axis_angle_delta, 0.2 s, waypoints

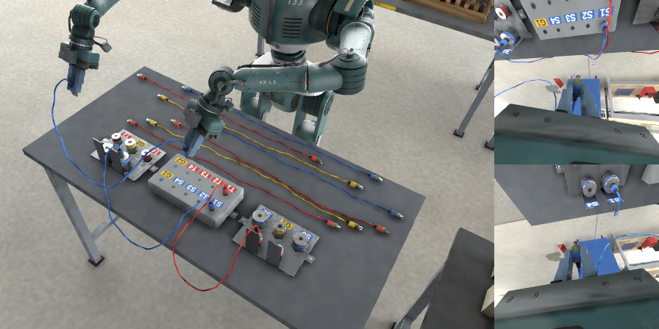R 611 -400 282, 52 3 -85, -7 100 -1, 16. L 614 42 279, 49 -19 -85, 36 93 0, 16. Base. Camera 1171 571 1069, -57 -35 -74, -55 83 3

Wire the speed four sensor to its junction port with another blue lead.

right position: -0.5 3.0 -4.8; rotation: 0.06 -0.90 -0.44 4.6; gripper: 0.0
left position: -0.4 -4.1 -4.7; rotation: -0.20 -0.92 0.35 4.3; gripper: 0.0
